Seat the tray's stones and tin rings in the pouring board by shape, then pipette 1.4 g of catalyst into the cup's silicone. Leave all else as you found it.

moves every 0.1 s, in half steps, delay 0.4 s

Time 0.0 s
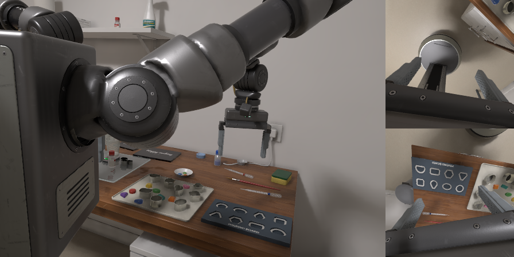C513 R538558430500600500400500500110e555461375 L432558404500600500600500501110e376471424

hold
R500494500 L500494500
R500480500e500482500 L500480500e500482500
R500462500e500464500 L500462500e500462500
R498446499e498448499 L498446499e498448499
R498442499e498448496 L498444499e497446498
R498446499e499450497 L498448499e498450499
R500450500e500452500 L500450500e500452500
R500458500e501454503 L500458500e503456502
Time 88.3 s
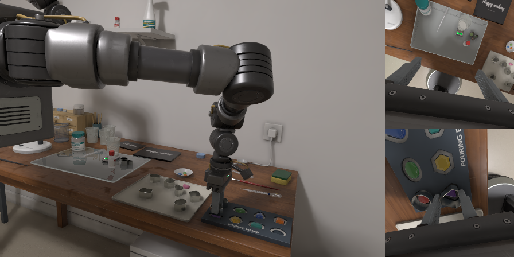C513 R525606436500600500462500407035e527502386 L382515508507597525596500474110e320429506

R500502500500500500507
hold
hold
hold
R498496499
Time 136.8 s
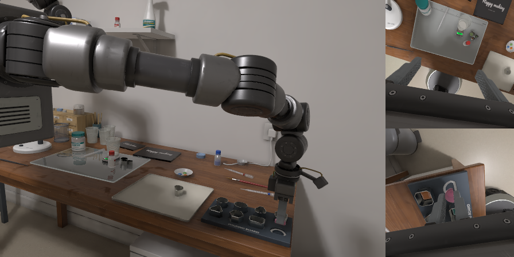C513 R568601419500600500462500407017e528507380 L382515508507597525596500474110e320429506

R500508500
hold
hold
hold
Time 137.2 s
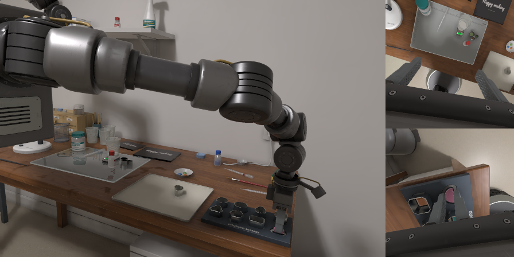C513 R568608419500600500462500407017e527510382 L382515508507597525596500474110e320429506

R500500500500500500521
hold
hold
hold
R500494500
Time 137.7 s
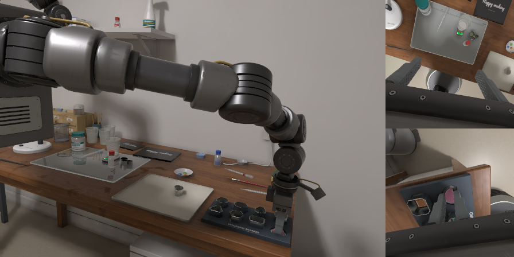C513 R568609419500600500462500407023e527511382 L382515508507597525596500474110e320429506

R500484500
R500474500
R498466499
R485466509500504500500
R461472525500514500500
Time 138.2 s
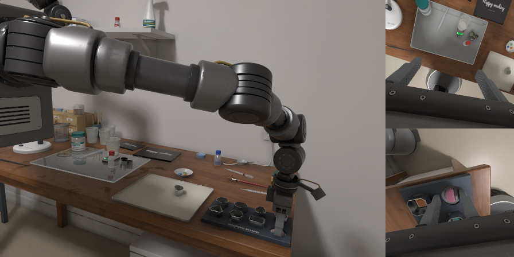C513 R568608419500600500462500407038e527510382 L382515508507597525596500474110e320429506

R433480548500524500500
R410482562499532502500
R395484572499536502500
R387486576500542500500e498498527
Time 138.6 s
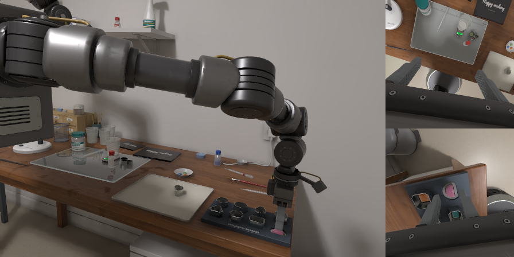C513 R566602420500600500461500408038e528507379 L382515508507597525596500474110e320429506

R387490576500544500500
R389494577502546501500
R387498576501548503500e490500562
R387500576499548502500e485494578
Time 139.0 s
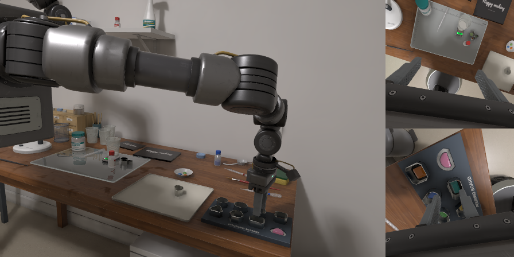C513 R550599431500600500443500418038e528506381 L382515508507597525596500474110e320429506

R387502576499548502500e481488589
R387506576500548500500e474502588
R390512576500544500500e468504591
R390516576500542500500e460510595
